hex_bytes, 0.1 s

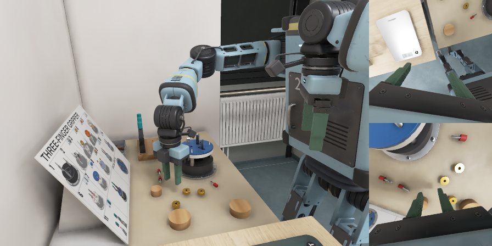R -55 423 672, 0 100 0, 78 0 -62, 36. L 250 192 453, 0 100 0, 30 0 95, 94. Base. Camera 473, -1 33 94, 100 4 0

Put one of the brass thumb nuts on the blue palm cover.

77F8857A7800800800AC8800800800800800800246800800800
